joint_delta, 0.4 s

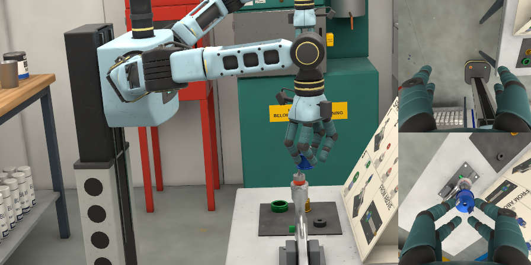R joints 118 60 -116 61 -77 95 130, 521 -496 252, 0 1 -100, 67 74 1, 27, tips 18 -21 132, 19 22 131, -19 13 128, -19 -13 129. L joints 132 41 -115 85 -60 97 -50, 496 223 344, 0 0 -100, 0 -100 0, 112, tips 19 66 131, 19 -66 131, -19 -66 131, -19 66 131. Torso joints 687. Base. Camera 552 -1808 693, -19 94 -28, 98 17 -7

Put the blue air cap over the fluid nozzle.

R504524500541500498535485t500508498i500487496m500498500r500503499 B500500500
